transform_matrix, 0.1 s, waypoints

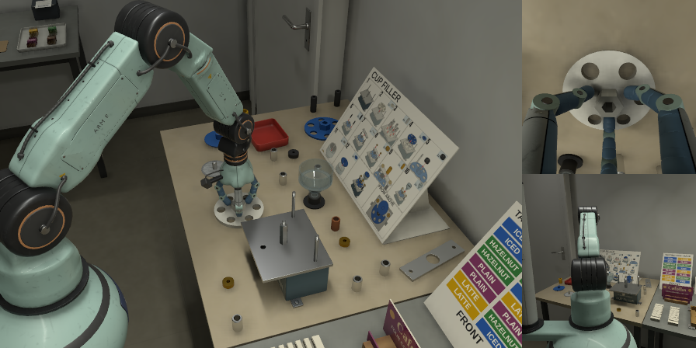R 485 85 826, 0 0 -100, 55 83 0, 45, tips 0 -31 147, 26 16 146, -27 16 146. Base. Camera -90 -744 1727, 49 61 -62, 78 -63 -2
matrix: -0.834 0.551 -0.002 0.485 0.551 0.834 0.000 0.085 0.002 -0.001 -1.000 0.826; gripper: 0.045; thumb: 0.000 -0.031 0.147; index: 0.026 0.016 0.146; middle: -0.027 0.016 0.146
base: 0.000 0.000 0.000

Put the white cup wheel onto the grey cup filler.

matrix: -0.841 0.541 -0.005 0.485 0.541 0.841 0.003 0.085 0.006 -0.001 -1.000 0.826; gripper: 0.027; thumb: 0.000 -0.019 0.147; index: 0.016 0.010 0.146; middle: -0.016 0.010 0.146
